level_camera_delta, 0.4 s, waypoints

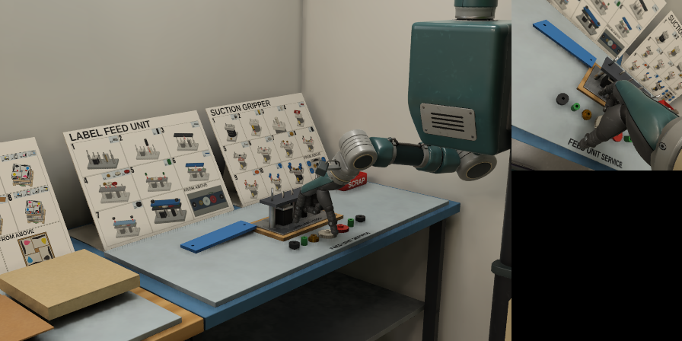R 139 542 1532, 0 100 0, -72 0 70, 71, tips 15 -12 123, 16 104 124, 6 44 74, -10 40 66, -22 39 60. Base. Camera 597, 0 26 97, 100 0 0

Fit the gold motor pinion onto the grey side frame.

R500505501501500500472t500520495i499482495m500500500r500500500l501500500 B500500500
